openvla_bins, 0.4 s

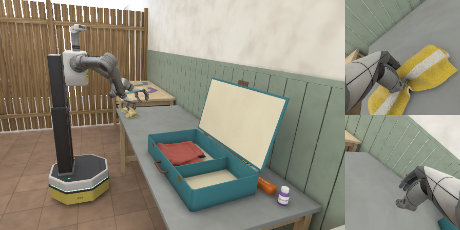R -254 -131 1934, 28 85 44, 85 -43 29, 34, tips 14 26 134, 25 76 135, 7 76 135, -11 76 132. L -418 -38 2234, -5 97 25, -97 2 -25, 8, tips 17 -41 131, 21 -66 135, 6 -65 135, -12 -63 132. Base. Camera 685, 5 -95 -30

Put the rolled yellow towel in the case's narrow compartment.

128 128 128 128 128 128 85 128 128 128 128 128 128 128 128 128 128 128 128 128 123 126 128 129 129 0 127 133 132 129 125 130 128 127 129 129 129 128 128 128 128
